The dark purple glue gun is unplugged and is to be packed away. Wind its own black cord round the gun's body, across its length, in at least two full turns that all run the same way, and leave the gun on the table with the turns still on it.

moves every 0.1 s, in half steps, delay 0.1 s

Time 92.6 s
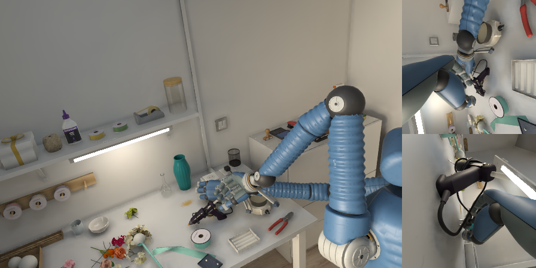C526 R470761596457555572411463475045t526539698i537611700m507609699r478611694e635743545 L494724528423563502487487402041t526459698i537392699m507392699r478392694e599590459

hold
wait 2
R502488500
R504478501498498502500
R507458506494498501500
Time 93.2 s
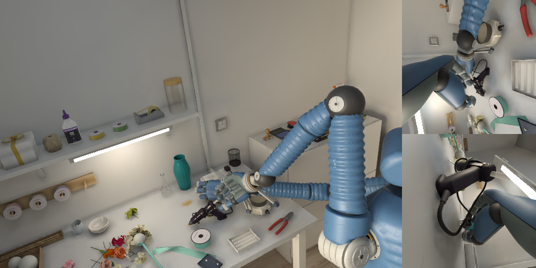C526 R470760597457555572411463475046t526539698i537611699m507611699r478612694e635742546 L494724528423563502487487402041t526459698i537392699m507392699r478392694e599590459

R514444509489498502500i500499500
R530428514484498501500
R548422516479498502500
R569418520473498501500
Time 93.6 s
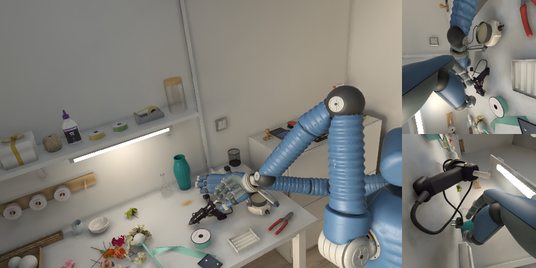C526 R474750598456560567411460477046t526539698i537610699m507611699r478612694e639739552 L494724528423563502487487402041t526459698i537392699m507392699r478392694e599590459

R583416523471498502500
R593412525469498502500
R597414524467498502500
R597416524467498500500
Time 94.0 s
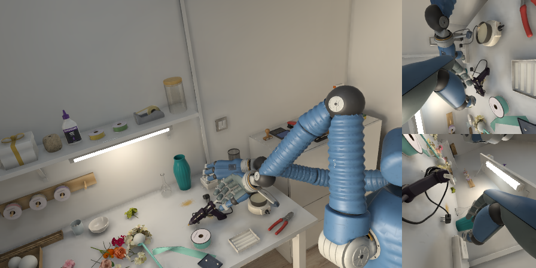C526 R488737601453569555413455483046t526539698i537610699m507611699r478612694e649738563 L494724528423563502487487402041t526459698i537392699m507392699r478392694e599590459

R594420521467498500500
R576436517474500499500
R554452513482500498500e520488520
R529474506490500498500
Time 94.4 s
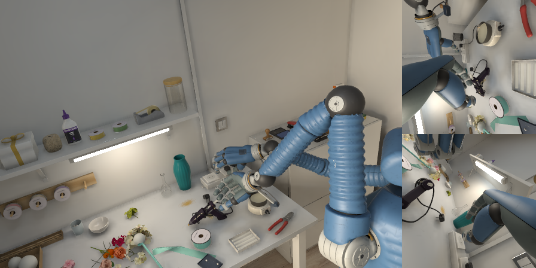C526 R501726604452576543413452489046t526539698i537610699m507611699r478612694e658735571 L494724528423563502487487402041t526459698i537392699m507392699r478392694e598590459

hold
hold
hold
hold
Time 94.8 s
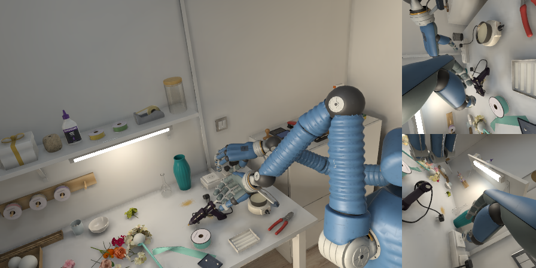C526 R502725604453577542413452489046t526539698i537610699m507611699r478612694e658735571 L494724528423563502487487402041t526459698i537392699m507392699r478392694e598590459

hold
R504496499
hold
hold
